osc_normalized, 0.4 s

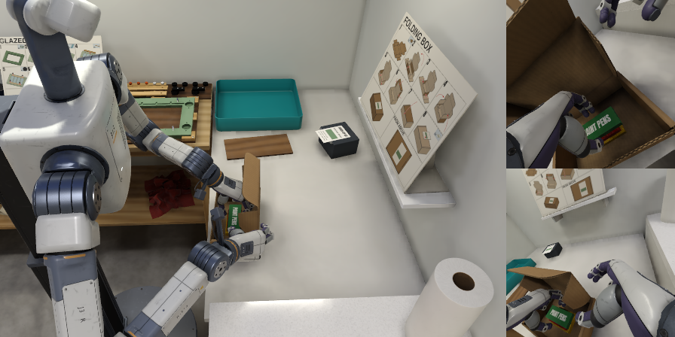R 423 -92 977, 3 82 -57, 99 -8 -7, 67, tips 15 6 125, 24 88 125, 7 88 126, -10 40 66, -22 39 59. L 402 68 866, 0 0 -100, -98 18 0, 50, tips 15 -14 124, 24 -79 126, 6 -79 125, -10 -41 65, -21 -39 59. Base. Camera 328 -779 1854, 11 72 -68, 99 -15 1

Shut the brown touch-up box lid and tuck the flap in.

[0.000, 0.000, 0.000, 0.000, 0.000, 0.000, -0.40, 0.000, 0.000, 0.000, 0.000, 0.000, 0.000, 0.000, 0.000, 0.000, 0.000, 0.000, 0.000, 0.000, 0.000, 0.000, -0.264, 0.270, 0.280, 0.043, 0.232, 0.016, -0.04, 0.000, 0.000, 0.000, 0.000, 0.000, 0.000, 0.000, 0.000, 0.000, 0.000, 0.000, 0.000, 0.000, 0.000, 0.000, 0.000, 0.000, 0.000]
